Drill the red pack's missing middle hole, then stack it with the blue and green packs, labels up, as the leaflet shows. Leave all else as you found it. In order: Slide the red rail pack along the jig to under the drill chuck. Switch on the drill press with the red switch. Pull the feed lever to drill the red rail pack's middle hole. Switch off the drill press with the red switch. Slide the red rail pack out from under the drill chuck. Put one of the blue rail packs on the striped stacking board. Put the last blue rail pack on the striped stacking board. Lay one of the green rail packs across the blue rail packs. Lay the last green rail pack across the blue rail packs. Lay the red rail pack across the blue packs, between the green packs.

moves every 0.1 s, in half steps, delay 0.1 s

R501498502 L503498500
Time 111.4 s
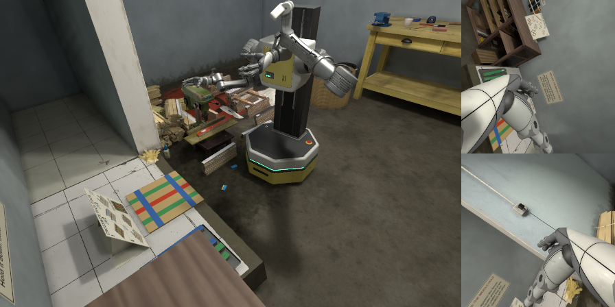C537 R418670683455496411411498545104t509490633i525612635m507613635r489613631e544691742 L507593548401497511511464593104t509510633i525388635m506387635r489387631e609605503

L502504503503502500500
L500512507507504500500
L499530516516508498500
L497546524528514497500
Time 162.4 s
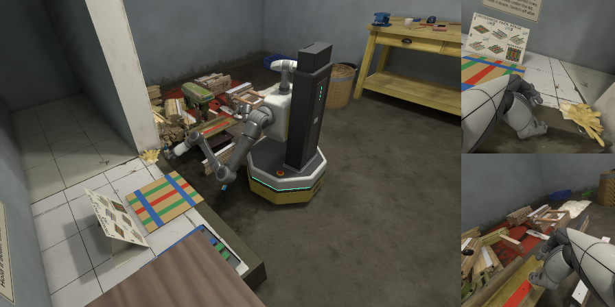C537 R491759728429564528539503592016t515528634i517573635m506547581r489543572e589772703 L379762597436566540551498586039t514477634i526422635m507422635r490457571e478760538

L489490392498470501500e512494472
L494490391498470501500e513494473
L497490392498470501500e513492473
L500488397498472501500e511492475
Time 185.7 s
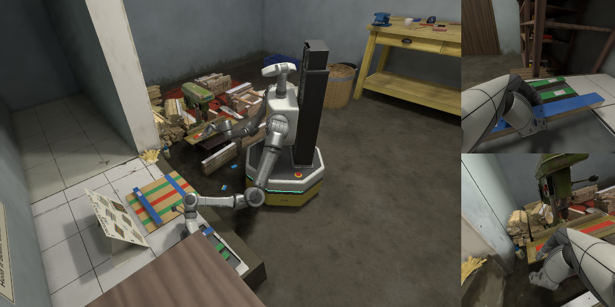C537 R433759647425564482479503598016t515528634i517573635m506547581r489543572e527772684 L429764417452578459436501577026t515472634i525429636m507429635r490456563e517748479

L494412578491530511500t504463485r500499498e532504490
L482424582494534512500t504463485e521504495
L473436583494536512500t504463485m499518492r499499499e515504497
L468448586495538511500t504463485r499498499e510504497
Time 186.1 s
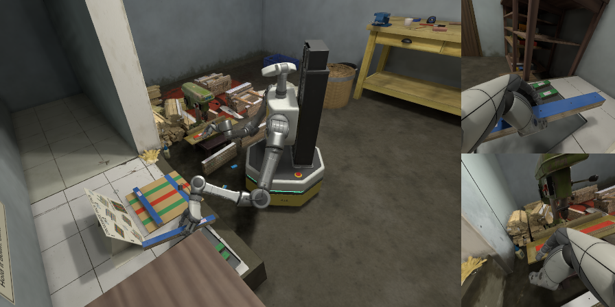C537 R433759647425564482479503598016t515528634i517573635m506547581r489543572e527772684 L426748433438571467453501588026t515472634i525429636m507429635r489455561e524749476

L467456588497540510500t504463485e510504500
L469468594497542507500t504463485e510504500
L471480597499542506500t504463485e511506502
L475488599501542504500t503463485e510506503
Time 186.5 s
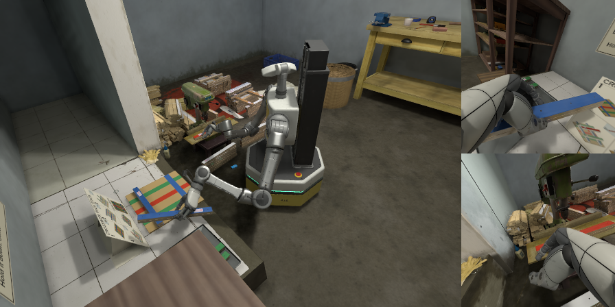C537 R433759647425564482479503598016t515528634i517573635m506547581r489543572e527772684 L419741452427567484479501598026t515472634i525429636m507429635r489453560e526750476

L476492601501542502500t503463485e507506503
L476494601500542500500t503463485e502504503
L476496601500542500500t503463485e500504503
L476496601501542502500t503463485e497502502
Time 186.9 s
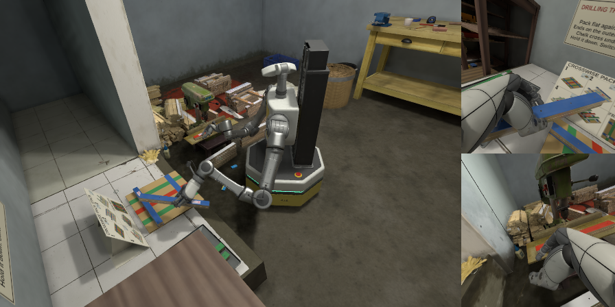C537 R433759647425564482479503598016t515528634i517573635m506547581r489543572e527772684 L414740471425566502504501600026t515472634i525429636m507429635r489453560e527751477

L477498602501542502500t503463485e492500503
L477504602499542498500t503463485i498520493e488498504
L476512601498542497500t503463485e485498506
L473524600498542494500t503463485e480498507
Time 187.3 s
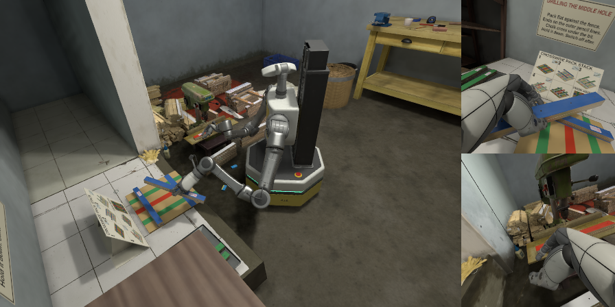C537 R433759647425564482479503598016t515528634i517573635m506547581r489543572e527772684 L409742494430567525535502593026t515472634i525429636m507429635r489453560e526752478

L475534599497540492500t503463485e477496506
L476542598495538489500t503463485e474496509
L475550596492538489500t503463485e469496512
L475558592492538489500t503463485
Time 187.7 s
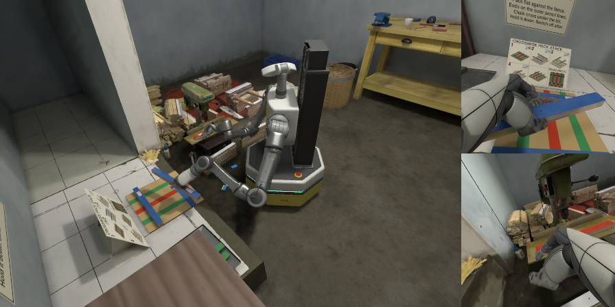C537 R433759647425564482479503598016t515528634i517573635m506547581r489543572e527772684 L404750515444573540559501580026t515472634i526429636m507429635r489453560e521751479

L479568584491534487500t503463485
L483572566492526489500t503463485
L488568548493520493500t503463485
L494554526t503463485
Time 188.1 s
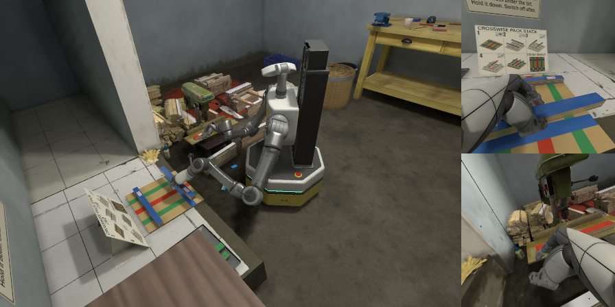C537 R433759647425564482479503598016t515528634i517573635m506547581r489543572e527772683 L401765531460579546575500566026t515472634i526429636m507429635r489453560e515752483

L500534510t503463485e505508507
L501516502500500500500t503463485
Lt503463485
Lt503463485
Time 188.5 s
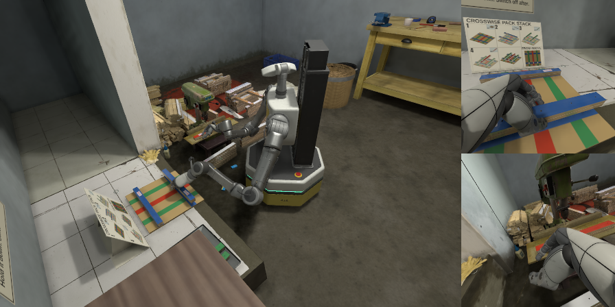C537 R433759647425564482479503598016t515528634i517573635m506547581r489543572e527772684 L400772533462580546577500564026t515472634i526429636m507429635r489453560e516754485

Lt503463485
Lt503463485
Lt503463485
Lt503463485
L503504500t503463485
L503514500500502500500t503463485
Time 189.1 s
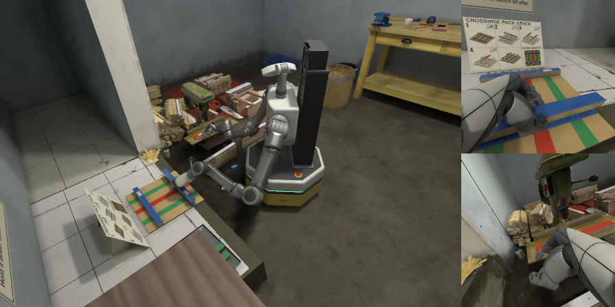C537 R433759647425564482479503598016t515528634i517573635m506547581r489543572e527772684 L400772533462580546577500564026t515472634i526429636m507429635r489453560e516754485

L503522500t502463485
L500524500498502501500t502463485i498520494
L500520500t502463485
L500510500t502463485
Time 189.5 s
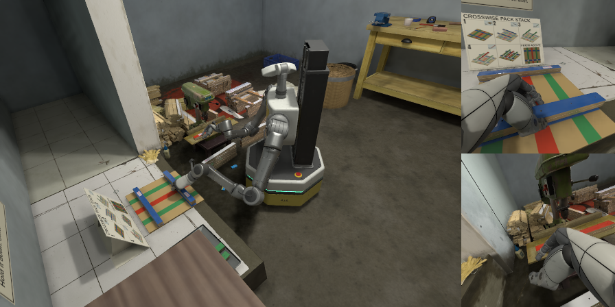C537 R433759647425564482479503598016t515528634i517573635m506547581r489543572e527772684 L400776533462580546578501563026t515472634i526429636m507429635r489453560e517755486

L503502500t502463485
Lt502463485i496519493
Lt503463485
Lt503463485
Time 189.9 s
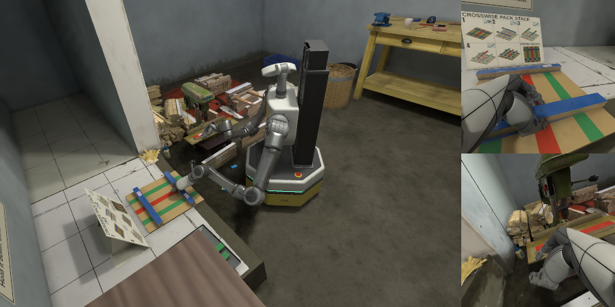C537 R433759647425564482479503598016t515528634i517573635m506547581r489543572e527772684 L401778533462580546578501562026t515472634i527429636m507429636r489453560e518756487

Lt503463485
Rt499496501i500506502m500500504 Lt503463485
Rt497484502i501517502m499504521 Lt502463485
Rt495473501i503529501m498526544 Lt502463485
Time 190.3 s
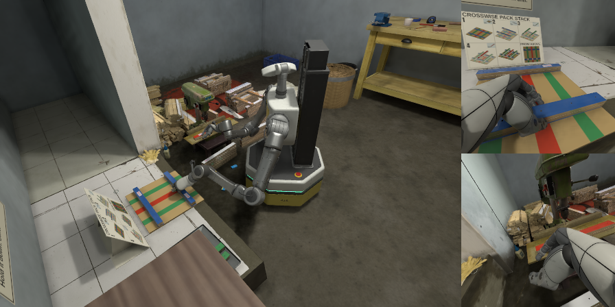C537 R433759647425564482479503598017t515527634i517575636m506547581r489543572e527772684 L401778533462580546578501562026t515472634i525429636m507429635r489453560e518756487

Rt495469498i507530498m498550547 Lt502463485
Rt496476497i505518498m500559531 Lt502463485
Ri506511498m502538510 Lt502463485
Rm502520501 Lt502463485
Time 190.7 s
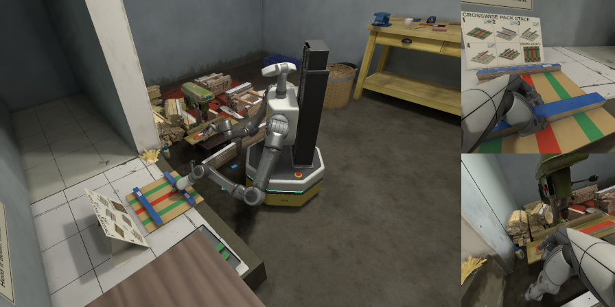C537 R433759647425564482479503598089t509495634i522608636m504593634r489543572e527772684 L401778533462580546578501562026t515472634i525429636m507429635r489453560e518756487

Lt502463485
L500496500t502463485
Lt502463485
Lt502463485
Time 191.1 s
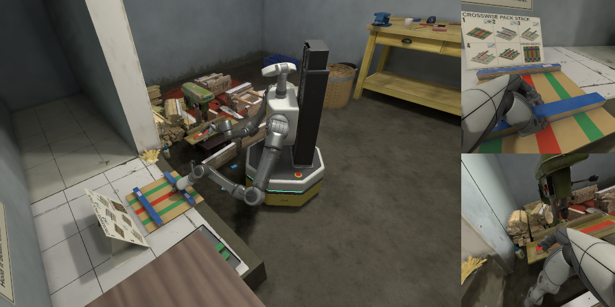C537 R433759647425564482479503598104t509489633i526613635m506612635r489543572e527772684 L401778533462580546578501563026t515472634i525429636m507429635r489453560e518756487

Lt502463485
Lt502463485
Lt502463485
Lt502463485
Lt502463485
Rt500502501i500499500 Lt502465487i498518494m499517493
Rt501506501i500496501m500496500 L500498500t500482495i499509498m500508497
Rt501510501i500493501m500493500 Lt500500499i499500500m500501500
Rt502510500i500491500m500490500 L500500500t500501500i500499500m500499500
Rt501507500i500490500m500490500
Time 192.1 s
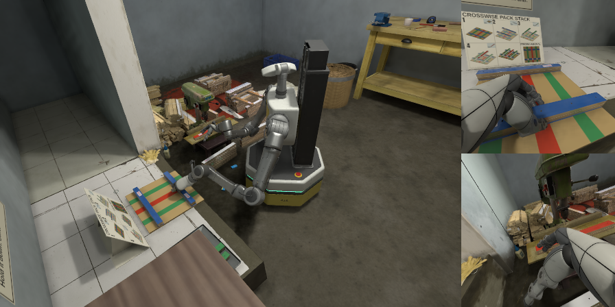C537 R433759647425564482479503598098t509494634i526609636m506609635r489543572e527772684 L401778533462580546578501563028t515473634i525429636m507429636r489453560e518756487

Ri500490500m500489500 Lt500499500i500499500m500499500
Rt500502499i500490500m501489500 L501498502t500500499i500498500m500498500
Rt501506500i500489500m501489500 Lt499503500i500494500m500494500r500501501
Rt501509500i500490500m500489500 Lt499506500i500492500m500492500r500502505
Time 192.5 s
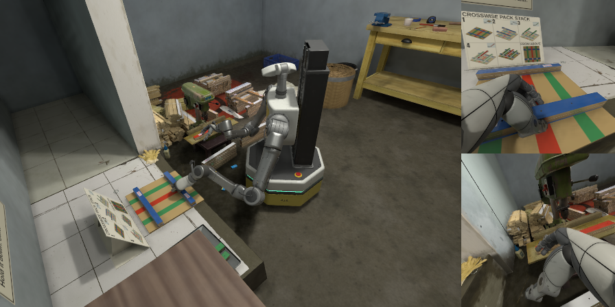C537 R433759647425564482479503598077t511502634i526595636m507595635r489543572e527772684 L401778533462580546578501563031t514475634i525427636m507427636r489453560e518756487

Rt502510500i500490500m500489500 Lt499508500i500491499m500490499r501503507
Rt502510500i500490500m500495500 Lt499505500m500494500r501503507
Rt502510500i500495500m500495500 Lm500497500r500501506
Rt502510500i500496500m500496500 Li500499500r500500504
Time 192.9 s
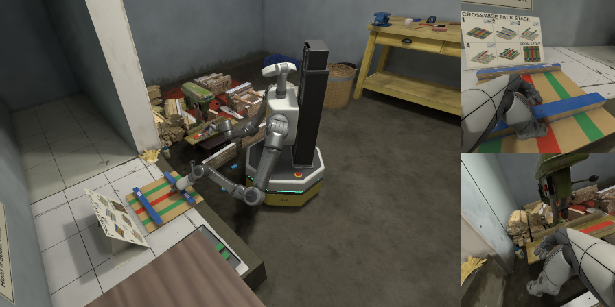C537 R433759647425564482479503598053t512513634i526582636m507582635r489543572e527772684 L401778533462580546578501563048t513482634i525418635m507417635r489456567e518756487

Rt500507499i500494499m500493499r500500499 L500498500
Rt500499500i500499500m500499500r500500499
Rt500500501r499500500 Lr500500501
Rt500501500m500502500r500500501
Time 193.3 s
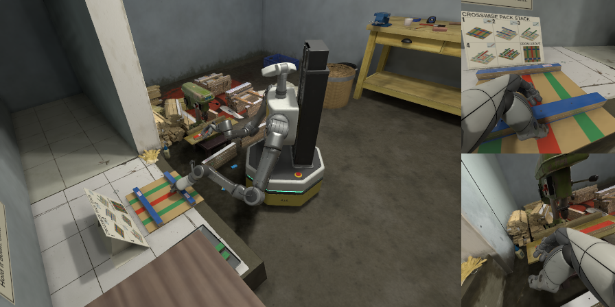C537 R433759647425564482479503598040t514521634i526577635m507578635r489543571e527772684 L400778533462580546578501563050t513483634i525416635m507416636r489456571e518756487

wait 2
L500496500
hold
L501488502
L501478502
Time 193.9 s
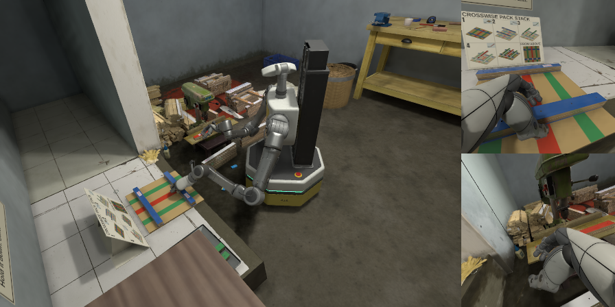C537 R433759647425564482479503598040t514523634i526578636m507579635r489543572e527772684 L400778533462580546578501563050t513483634i525416635m507416636r489456571e518756487

L505458497501498502500
L511436487505496504500
L521420475510494507500
L534410461514490512500e532484462
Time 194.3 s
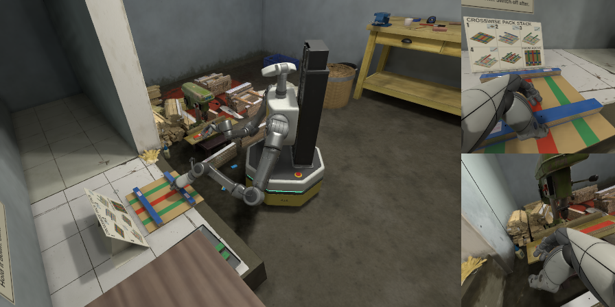C537 R433759647425564482479503598040t514523634i526578636m507579635r489543572e527772684 L401771532461579547577501564050t513483634i525416635m507416636r489456571e517755485

L539414455515488514500
L537420456514488512500
L528440467511492509500
L518460480507494507500
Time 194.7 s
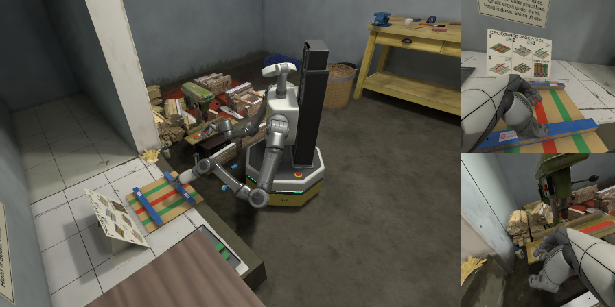C537 R433759647425564482479503598040t514523634i526578636m507579635r489543572e527772684 L408753524450571551572501569050t513483634i525416635m507416636r489456571e525752478

L510480490
L505488497501498502500
hold
hold
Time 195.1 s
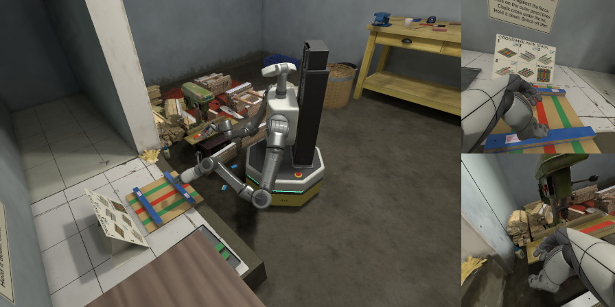C537 R433759647425564482479503598040t514523634i526578636m507579635r489543572e527772684 L410748521447567552570500572050t513483634i525416635m507416636r489456571e527752477

hold
hold
hold
L500500503
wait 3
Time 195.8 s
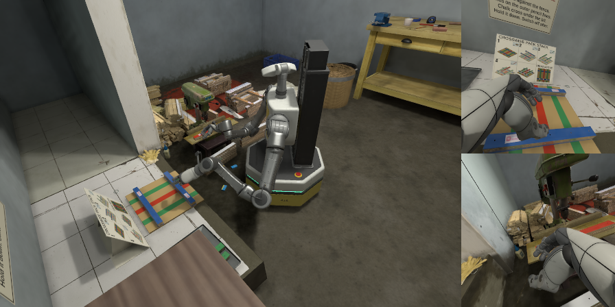C537 R433759647425564482479503598040t514523634i526578636m507579635r489543572e527772683 L410748521447567552570500572050t513483634i525416635m507416636r489456571e527752477

hold
B500501504
B501504511
B502507520
B502510528
B502512535
